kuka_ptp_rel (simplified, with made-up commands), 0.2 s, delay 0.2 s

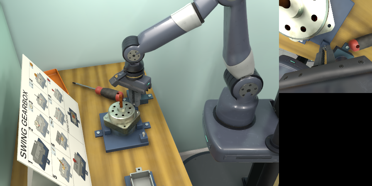R joints -5 23 97 0 60 -53, 446 34 52, -1 0 -100, 85 -53 -1, 9. Torso joints 419. Base. Camera 417 885 791, 1 -77 -63, -100 0 -1

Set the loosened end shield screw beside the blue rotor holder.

PTP_REL {A1 -0.08, A2 -0.05, A3 0.09, A4 0.02, A5 0.01, A6 0.07}
GRIP(24.4)
